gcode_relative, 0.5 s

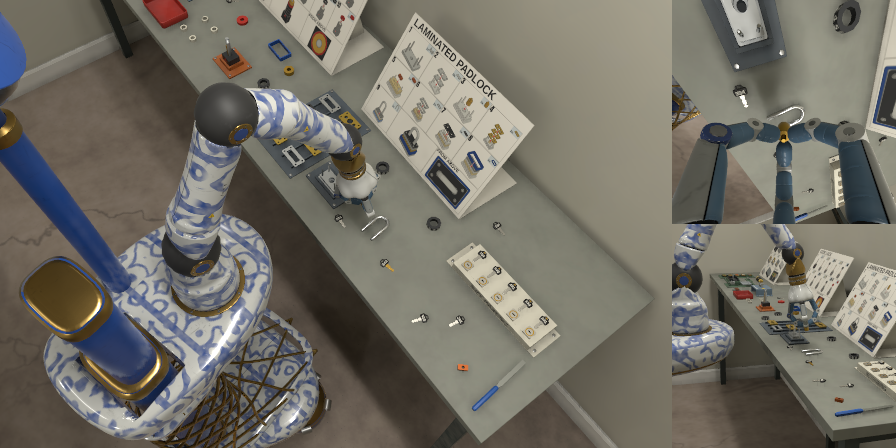R 433 -142 88, 15 -14 -98, 48 -86 19, 10, tips 0 -14 133, 12 7 133, -11 6 133. Base. Camera -172 -545 1285, 38 31 -87, 62 -78 0

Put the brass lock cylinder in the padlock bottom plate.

G91 G1 X32.4 Y106.6 Z-7.4 A6.2 B8.5 C13.6 S0.0
M100 (index) 0.7 -1.1 0.5
M100 (middle) -0.9 0.4 0.9
